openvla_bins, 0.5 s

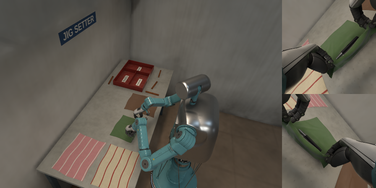R -17 218 1607, 11 77 63, -97 -6 24, 0, tips 16 44 122, 20 57 124, 4 55 124. L -73 329 1476, 10 79 61, 92 16 -36, 0, tips 16 -43 122, 21 -55 124, 4 -51 123. Base. Camera 1292, 6 -75 -66

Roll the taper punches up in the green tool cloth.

109 124 133 124 142 112 0 128 128 128 128 128 128 128 128 128 110 125 132 120 141 113 0 128 128 128 128 128 128 128 128 128 128 128 128
